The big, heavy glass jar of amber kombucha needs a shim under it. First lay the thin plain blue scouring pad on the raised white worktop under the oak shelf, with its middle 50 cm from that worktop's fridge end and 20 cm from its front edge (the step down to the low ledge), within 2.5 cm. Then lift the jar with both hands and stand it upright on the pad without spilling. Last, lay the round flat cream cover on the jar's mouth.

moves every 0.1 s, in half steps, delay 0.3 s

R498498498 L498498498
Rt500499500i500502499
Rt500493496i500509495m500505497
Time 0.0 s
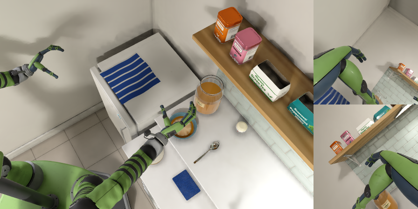C563 R517779390514513598594467491118t515472641i523610644m506610644e438733272 L371788456599504484483541411118t515527641i523390644m506390644e285737377

Rt500485491i500517489m500514492
Rt500482487i500520485m500516489
Rt500484487i500516488m500517487
Ri500509493m500512490
Rt500495495m500508494
hold
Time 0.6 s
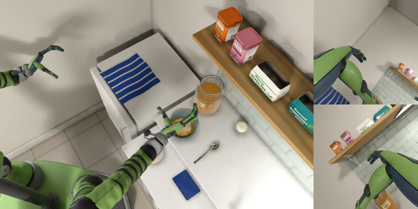C563 R517779390514514598594468491118t515454628i523631629m506627633e438733272 L371788456599504484483541411118t515527641i523390644m506390644e285737377

hold
R502502498497498496500
R506506499491494489500
R514510500486488480500
R518512500481484474500
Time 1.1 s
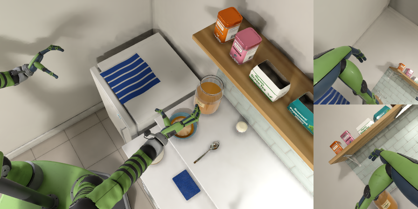C563 R517779390514514598594467491118t515449624i523634627m506634627e438733272 L371788456599504484483541411118t515527641i523390644m506390644e285737377

R523518497478482469500
R523526495476480467500
R523532491474478465500
R524538487474478465500
R524542483474478465500
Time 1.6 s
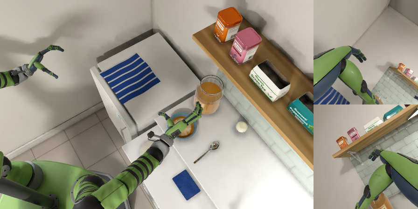C563 R520783390508525597587451506118t515449624i523634627m506634627e443733275 L371788456599504484483541410118t515527641i523390644m506390644e285737377

R525544479474478465500
R519550476474478465500
R514556471472478464500
R506562466472480464500
R499570462472480464500
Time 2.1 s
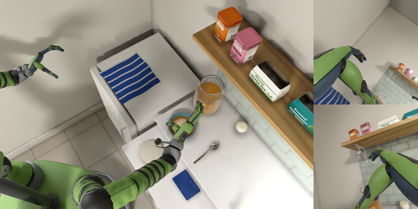C563 R525792387501541591569434529118t515449624i523634627m506634627e449733281 L371788456599504484483541410118t515527641i523390644m506390644e285737377

R493574457474478465500
R487578454474478465500
R486580452474478465500
R486582450474478465500
R486584448472478464500
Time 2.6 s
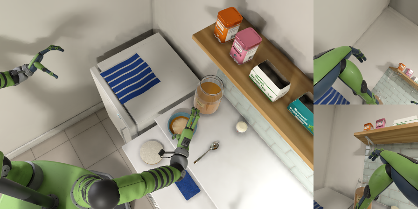C563 R525808379501557582545427551118t515449624i523634627m506634627e454732289 L371788456599504484483541410118t515527641i523390644m506390644e285737377

R488584446472478464500
R489584444472478464500
R491584441472478464500
R491584439472478464500
R491584439472478464500
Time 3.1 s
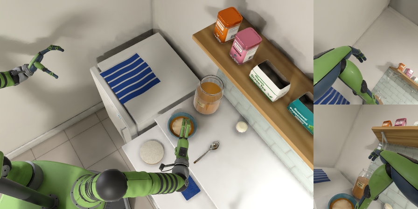C563 R523826368507571570518430569118t515449624i523634627m506634627e459733297 L371788456599504484483541410118t515527641i523390644m506390644e285737377

R491584439472478464500
R493584439472478464500
R496582437472478464500
R498580435472478464500
R500576436472478464500
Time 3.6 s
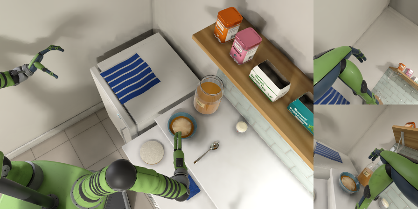C563 R523842357515580559492442581118t515449624i523634627m506634627e465735304 L371788456599504484483541410118t515527641i523390644m506390644e285737377

R502574434472478464500
R504570434472480464500
R506570434472480464500
R508570436474480467500
R508574436474480467500
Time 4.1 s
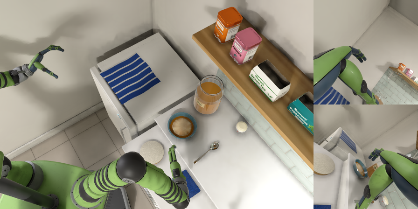C563 R524860342530584545464466587118t515449624i523634627m506634627e474741313 L371788456599504484483541410118t515527641i523390644m506390644e285737377

R511578445477482471500
R513584455481486476500
R520592470486490484500
R524600481491494489500
R527606491
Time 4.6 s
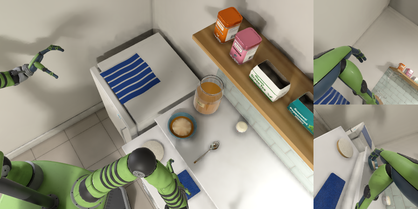C563 R527875330543583536448490585118t515449624i523634627m506634627e484749319 L371788456599504484483541410118t515527641i523390644m506390644e285737377

R527606497
R524596499
R522584501
R516560500
hold
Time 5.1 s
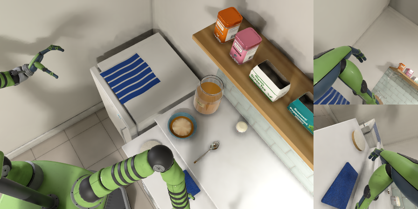C563 R533897328546582534445496584118t515449624i523634627m506634627e501768327 L371788456599504484483541410118t515527641i523390644m506390644e285737377

hold
R498502498
hold
hold
hold
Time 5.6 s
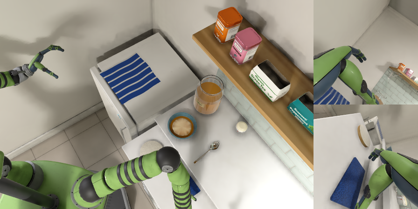C563 R535904328546582534445496584118t515449624i523634627m506634627e505775328 L371788456599504484483541411118t515527641i523390644m506390644e285737377

hold
R496494498
hold
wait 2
R498500498
R504512498
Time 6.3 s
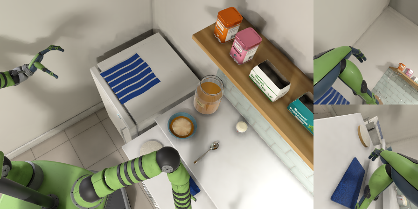C563 R535904328546582534445496584118t515449624i523634627m506634627e505775328 L371788456599504484483541411118t515527641i523390644m506390644e285737377

R508526499
R512540499500502500500
R514546500e523550511
R510544499
R506536499
R502522498
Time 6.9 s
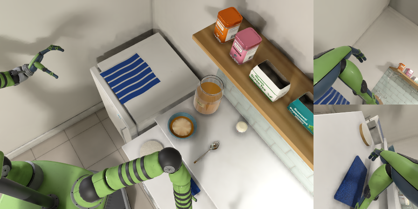C563 R537910328546582534446496584118t515449624i523634627m506634627e508781329 L371788456599504484483541411118t515527641i523390644m506390644e285737377

hold
R498502500
hold
hold
hold
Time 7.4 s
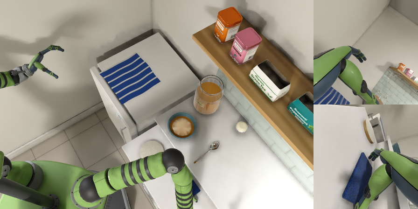C563 R538915328547582534446496584118t515449624i523634627m506634627e510786330 L371788456599504484483541411118t515527641i523390644m506390644e285737377

hold
R498502498
R498506498502500500500
R498510498
R498512500
R498512500
R498512500
R498512498
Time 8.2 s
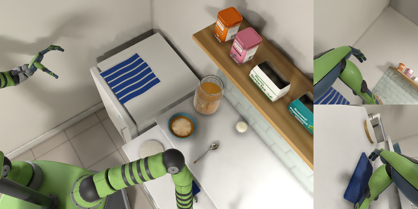C563 R538916328546582534446496584118t515449624i523634627m506634627e511787330 L371788456599504484483541411118t515527641i523390644m506390644e285737377

R498514498t501500500
R498496500
Rt503500500
R500496500
Rt503500500
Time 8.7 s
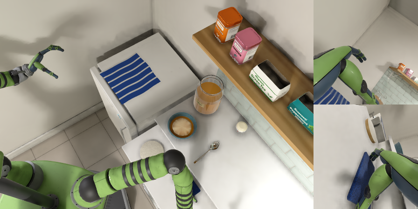C563 R537918328547582534446496584118t513449623i521635626m506634627e512789330 L371788456599504484483541411118t515527641i523390644m506390644e285737377

R498498498
hold
R498496498t501503504i500495504m500496504
R498492498t500504505i500494505m500495505
R498488498t500508508i500491507m500491507
R498486500t500510509i500494505m500494504
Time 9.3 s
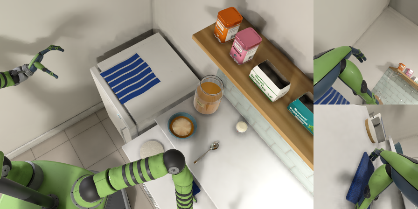C563 R538918328546582534446496584118t515449623i523635627m506634627e511789330 L371788456599504484483541411118t515527641i523390644m506390644e285737377

R498488500t501503503i501494504m500494504
Rt501501501i500495503m500496503
Rt501502502i500499500
Rt500506503i500495502m500498500
Rt500515508i500488503m500495500
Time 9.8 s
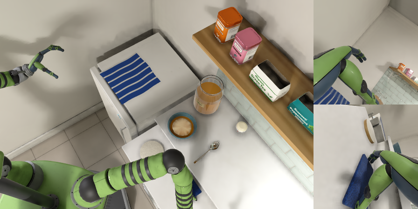C563 R537916328546582534446496584118t515456631i523625635m506624635e511787329 L371788456599504484483541410118t515527641i523390644m506390644e285737377

Rt500525511i499479505m500491500
R496494498t500525512i499479505m500491501
R494492497t501523511i499478506m500493502
R489482495i499478505
R481468488t502520509i498478505m500494502
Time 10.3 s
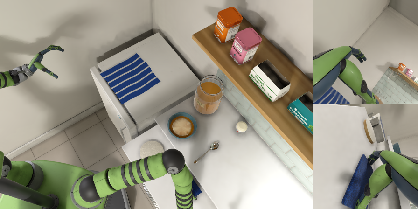C563 R537915327547582534446496584118t514464636i523622636m506617636e510786329 L371787456599504484483541411118t515527641i523390644m506390644e285737377

R472450481t502520508m500494502
R464436478i498480504
R468444480i499481504
R479464487t501525508i499474507m500488505
R491484493t501519506i499479507m500492505
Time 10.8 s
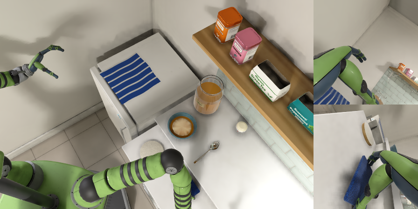C563 R534909325546582534446496584118t515469639i523616638m506612639e508780328 L371787456599504484483541411118t515527641i523390644m506390644e285737377

Rt501511504i499486506m500495504
Rt501505501i499491503m500500501
Rt501501500i499495501m500503500
R496494498500502500500t500499499i500498500m500505500
R496480498500506500500t500497499i500499500
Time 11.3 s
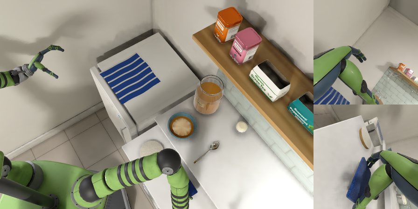C563 R531904324546582534446495584118t515474641i523610643m506606644e506776326 L371788456599504484483541410118t515527641i523390644m506390644e285737377

R495462495500512500500
R493442493500516500500t500500501i500498501m500499500
R491428493500520500500i500499501
R489420491500524500500e442418483
R489416491500526500500
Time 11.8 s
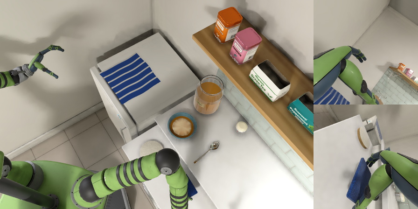C563 R531901323548582532450495586118t516471640i523610643m506610644e505773326 L371788456599504484483541411118t515527641i523390644m506390644e285737377

R491416491500526500500
R497420496500528500500
R508430501502530500500
R527444509502534500500
R548460518500538500500
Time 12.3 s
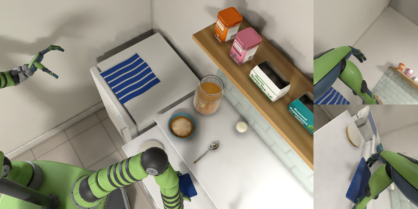C563 R530885321552582523465496593118t515470640i523611644m506609644e493757322 L371788456599504484483541410118t515527641i523390644m506390644e285737377

R569474526500542500500i500498500
R584484534500546500500
R594490538500548500500
R598494540500548500500
R600496542500548500500
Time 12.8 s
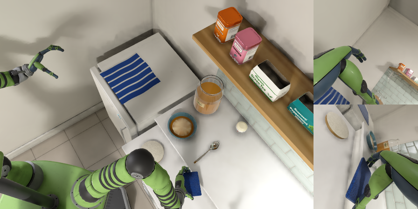C563 R538876324556582509490496599118t515470640i523611644m506609644e480745316 L371788456599504484483541410118t515527641i523390644m506390644e285737377

R600496540500548498500
R600496542500548498500
R600496540500548498500e514526566
R600498542500548498500
R596504540498548498500
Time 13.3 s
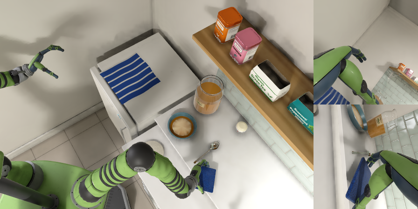C563 R559875331556582490524496597118t515470640i523611643m506609644e480746322 L371788456599504484483541410118t515527641i523390644m506390644e285737377

R592512537498548498500
R586520537498548498500
R581526534500546498500
R575530533500546498500
R567532530500544498500
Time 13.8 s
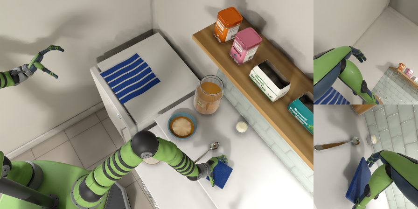C563 R580877339548582470558496582118t515470640i523611643m506609644e484754340 L371788456599504484483541410118t515527641i523390644m506390644e285737377

R555532525498540498500
R542530519498534498500
R529526514498524498500
R515520506498516498500
hold
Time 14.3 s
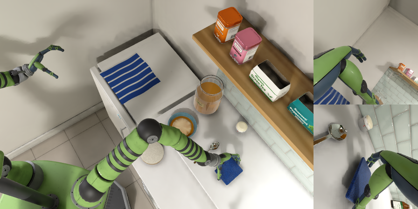C563 R593883344537582457579496561118t515470640i523611643m506609644e487769359 L371788456599504484483541410118t515527641i523390644m506390644e285737377

R500506500500504500500
hold
hold
hold
Lt502499500i500499500
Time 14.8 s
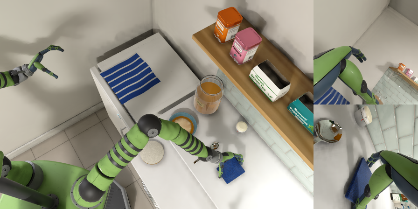C563 R595885345535582455584495555118t515470640i522611643m506609644e487774364 L371788456599504484483541410118t515527641i523390644m506390644e285737377

Lt522484505i501488496m500493500
Lt560448497i502469487m499474498
Lt572409476i502466483m499457490
Lt544385451i502467479m498454482
Lt492397446i502476480m499464479
Li502484485m499480485
Lt475473486m500491492
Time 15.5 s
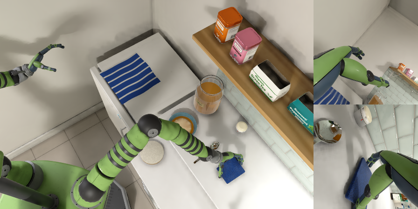C563 R595885345535582455584494555118t515470640i522611643m506609644e487774364 L371788456599504484483541410092t586463631i525358630m505355639e285737377

Lt488493497m500496496
L502500496t495497499m500498498
R500502498 L515502494498502500500
R502500498498500502500t500501500i501499500 L529506489494502499500
R502498498i500499500 L544510485492504497500
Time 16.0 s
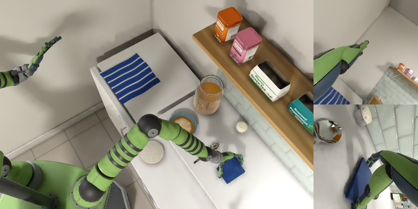C563 R595885345535582455584494555118t515470640i522611643m506609644e487774364 L371788456599504484483541410032t564379585i527338612m504327619e285737377

Rt500499500i500501500m500501500 L554514482490504497500
R500496498t500499500i500502499m500502500 L563518481488504497500
Rt500496498i500502498m500503499 L569518480486504498500
R500492498t500497498i500503498m500503499 L573518479486504498500
R498488498502500502500t500493496i500507496m500509495 L575518477486504496500
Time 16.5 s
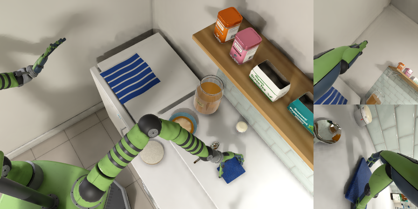C563 R595885345534582454584495555118t515469639i522612643m506609644e487774364 L377789454598503482482538409031t563378585i527338612m504326619e287738379

R498474498506500503500t500491494i500512493m500513492 L577522477484506496500
R498462498511500505500t501487490i501516489m500512491 L582522476484506496500
R498446496517500508500t501488489i501515488m500512490 L586524474484506496500
R496436498523502513500m500512491 L590522473484506496500
R496430503528502516500t500496495 L592524473482506496500e559516527
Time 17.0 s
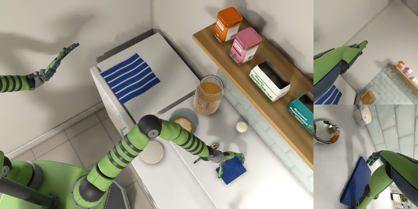C563 R595883345533583455584496555118t515460634i522622637m506621637e487771360 L394794449598498478479528406031t563378585i527338612m504326619e295740385

R493430511532502518500i500501499 L588522474482506496500
R490438519534500518500t500499499 L582520476484504496500
R487446525534500518500 L573518477486504498500
R483454528534500516500 L567518478488504499500
R482460532534500516500 L565516480488504499500
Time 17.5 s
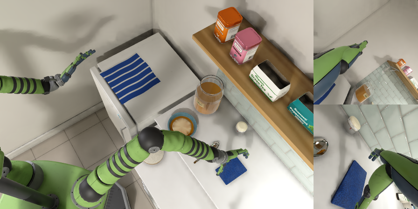C563 R594872347524592470585495553118t515450624i523634626m506635627e489757335 L413798444596493474476518405031t563378585i527338612m504326619e306743391

R482464532534500518500e511496405 L565516482488504497500
R480464534538500521500e513504411 L569518480486504496500
R479464540542500521500e512508417 L573520479486504496500
R477464544544502521500e514516417 L580520475484506496500
R476466545545502524500e518522420 L582520474484506496500
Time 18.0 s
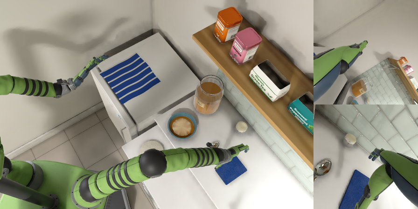C563 R591865353514599490586493551118t515449623i523634626m506635627e491755317 L426801441595489472473510404031t563378585i527338612m504326619e313746394

R478470546545502524500e521530424 L583520476484506496500
R480474546547500526500e524538430 L582520476484504496500
R484480550547500524500e530546435 L582520476484504496500
R486486551547500524500e533556440 L580520475484504496500
R486492553547502524500e537562442 L580518475484506496500
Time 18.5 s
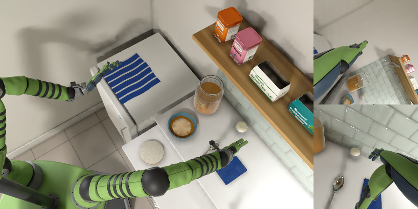C563 R586859364497598521587493548118t515449623i523634626m506635627e495758298 L444806436594483469469500405031t563378585i527338612m504326619e326752399

R488496553545502526500e539570446 L577518477484506498500
R488496553545502526500e540576448 L577518477486506498500
R487498555545500526500e540584452 L577518477486504498500
R488498553547502524500e539590456 L577520477484504496500
R487498555547502524500e539596460 L577518477484504496500
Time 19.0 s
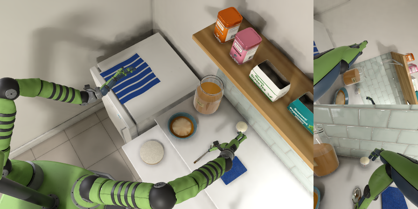C563 R582856377481584551589493545118t515449623i523634626m506635627e502770287 L461810431592477468465490407031t563378585i527338612m504326619e338759401

R487500557547502524500 L577518477484504496500
R489500557546502524500 L577518477484504496500
R491504561546502524500 L577518477486506496500e561544497
R492508568545502524500 L575518477486506496500
R495512576547500524500 L575516477486506498500
